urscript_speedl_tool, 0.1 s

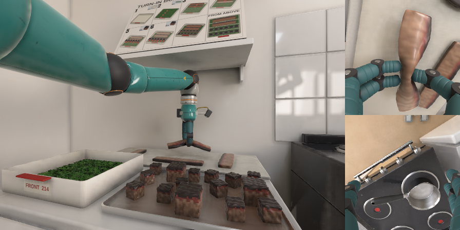R 351 -163 -34, 0 100 0, -69 0 72, 126, tips 0 -75 146, 12 74 147, -12 74 147. L 57 110 607, -1 100 0, -2 0 -100, 10, tips 0 17 130, 12 -10 131, -12 -10 131. Base. Head 46 0. Camera 1006, 0 0 100, 100 0 0

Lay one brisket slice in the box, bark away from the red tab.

speedl(in_tool([0.000, 0.000, 0.000, 0.00, 0.00, 0.00]), a=5) # right
rq_move(0) # right
set_thumb([0.000, 0.000, 0.000]) # right
set_index([0.000, 0.000, 0.000]) # right
set_middle([0.000, 0.000, 0.000]) # right
speedl(in_tool([-0.061, 0.025, -0.015, 0.02, 0.00, -1.46]), a=5) # left
rq_move(239) # left
set_thumb([0.000, 0.000, 0.000]) # left
set_index([0.000, 0.000, 0.000]) # left
set_middle([0.000, 0.000, 0.000]) # left
set_base([0.000, 0.000, 0.00])
set_head([0.00, 0.00])
